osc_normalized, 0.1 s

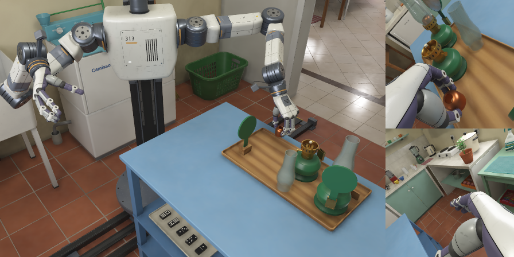R 566 -224 1200, 37 80 -47, 90 -44 -4, 96, tips 15 -12 123, 21 106 124, 4 106 125, -13 107 122, -28 104 102. L 440 505 928, 0 0 -100, -94 -35 0, 32, tips 15 -21 124, 24 -68 125, 7 -68 125, -10 -42 56, -22 -42 51. Base. Camera 1457 0 1729, -80 12 -59, 15 99 0

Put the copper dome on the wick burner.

[0.000, 0.000, 0.000, 0.000, 0.000, 0.000, -1.00, 0.000, 0.000, 0.000, 0.000, 0.000, 0.000, 0.000, 0.000, 0.000, 0.000, 0.000, 0.000, 0.000, 0.000, 0.000, 0.096, 0.039, 0.076, -0.002, 0.001, 0.100, 0.65, 0.000, 0.000, 0.000, 0.000, 0.000, 0.000, 0.000, 0.000, 0.000, 0.000, 0.000, 0.000, 0.000, 0.000, 0.000, 0.000, 0.000, 0.000]
